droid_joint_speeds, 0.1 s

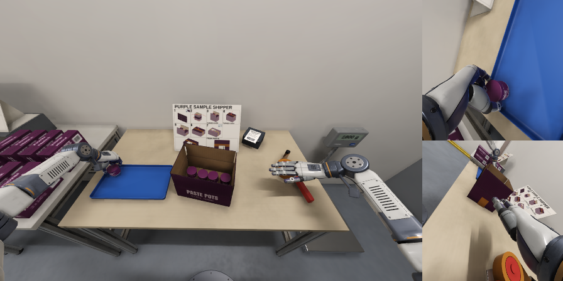R joints 6 52 -2 90 104 -79 -75, 464 -352 126, 8 27 -96, 28 92 28, 28, tips 56 104 75, 27 143 97, 4 150 106, -17 144 98, -39 120 88. L joints 46 59 -55 60 82 -49 -46, 591 535 53, -5 29 -95, -82 54 20, 32, tips 15 -14 125, 15 -80 126, 6 -44 70, -10 -40 62, -21 -39 56. Torso joints 751. Base. Head 0 43. Camera 134 0 688, 73 0 -68, 0 -100 0

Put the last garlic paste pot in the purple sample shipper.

[0.02, -0.01, -0.01, -0.01, -0.01, 0.00, 0.00, 0.70, 0.000, 0.000, 0.000, 0.000, 0.000, 0.000, 0.000, 0.000, 0.000, 0.000, 0.000, 0.000, 0.000, 0.000, 0.000, 0.13, 0.21, 0.01, 0.60, -0.22, -0.26, 0.55, 0.82, 0.000, 0.000, 0.000, 0.000, 0.000, 0.000, 0.000, 0.000, -0.017, 0.001, 0.001, -0.017, 0.000, 0.000, 0.000, 0.000, 0.000, 0.000, 0.00, 0.00, 0.00]
